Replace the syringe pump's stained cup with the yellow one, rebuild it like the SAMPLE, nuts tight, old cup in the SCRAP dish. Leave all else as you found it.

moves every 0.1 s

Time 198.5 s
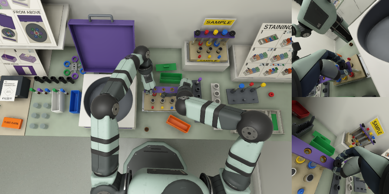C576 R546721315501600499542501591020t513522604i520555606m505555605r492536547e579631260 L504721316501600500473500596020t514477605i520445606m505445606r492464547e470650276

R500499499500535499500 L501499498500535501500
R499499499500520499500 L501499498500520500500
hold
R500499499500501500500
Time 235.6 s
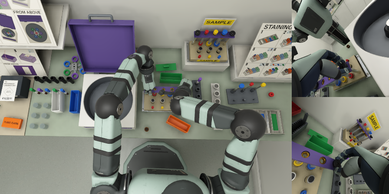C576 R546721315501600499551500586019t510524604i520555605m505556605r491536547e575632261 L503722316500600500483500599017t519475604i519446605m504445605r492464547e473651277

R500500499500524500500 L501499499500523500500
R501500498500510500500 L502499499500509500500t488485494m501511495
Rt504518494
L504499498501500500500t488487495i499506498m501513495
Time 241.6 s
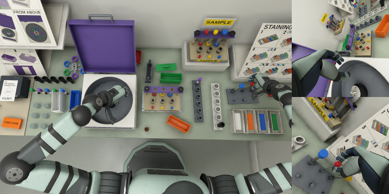C576 R637726323499600498502502600023t513522604i520558605m505557605r492534556e638653233 L474704299501600500435501424034t513484604i520437605m505437606r492466555e410642231

R499499499
hold
Rt500501501i500498500m500499501
Rt500504500i500495500m500496500
Rm500495500
Rt500505500i500495500m500495500
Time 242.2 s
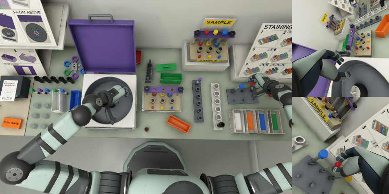C576 R637726323499600499502501600018t513524604i520555605m505554605r492534556e638653233 L474704299501600500435501424034t513484604i520437605m505437606r492466555e410642231

Ri500495500m500495500
Rt500503500i500495500m500495500
Rt500504500i500494500m500495500
Rt499500500i500494500m501500500
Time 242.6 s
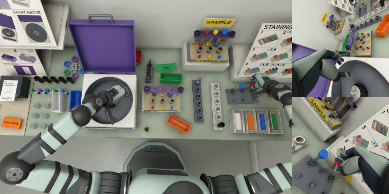C576 R637726323499600499502501600011t513526605i520549606m505550606r492534556e638653233 L474704299501600500435501424034t513484604i520437605m505437606r492466555e410642231

Rt500501500i500497500m500499500
Rt500506498i500498499m500497498r500500499
R500498499t501509497m500495498r500500497
R500489499t501508498m500497499
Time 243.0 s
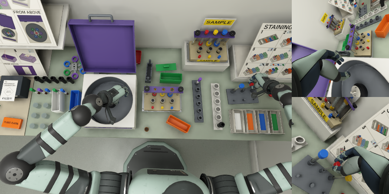C576 R637726323499600498502502600010t513526605i520548606m505550605r492534555e638653233 L474704299501600500435501424034t513484604i520437605m505437606r492466555e410642231

R499477499t501506499i499498499m500497499
R498463499r500500498
R495453498r500500498
R489449498
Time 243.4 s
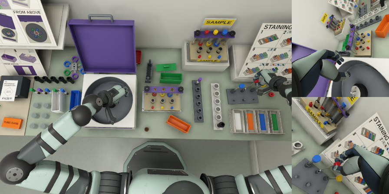C576 R636712323499600499502501600010t513526605i520548606m506550606r492534552e635647231 L474704299501600500435501424034t513484604i520437605m505437606r492466555e410642231

R482449498r500501498
R474453498501500501500t501507498m500496498
R466458497
R460465496i500497499
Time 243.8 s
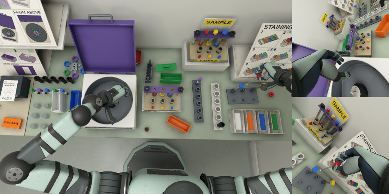C576 R626692323498600500502500600010t513526605i520548606m506550605r492535550e629637229 L474704299501600500435501424034t513484604i520437605m505437606r492466555e410642231

R455470496t500507498e484483502
R451476496
R450481496501500501500r499500499
R448485496t500508498i499496499
